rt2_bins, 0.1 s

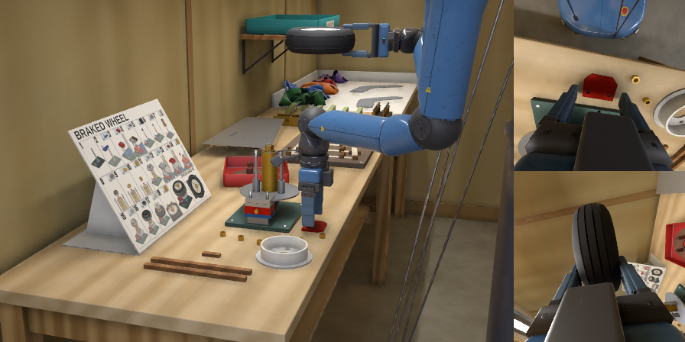R 334 -492 401, 100 5 0, 0 0 -100, 68. L 361 14 31, 0 0 -100, 9 100 0, 78. Camera 179 1456 556, 21 -94 -28, -98 -21 -1

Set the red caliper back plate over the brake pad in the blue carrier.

0 128 128 128 128 128 128 99 128 128 124 128 128 128 44
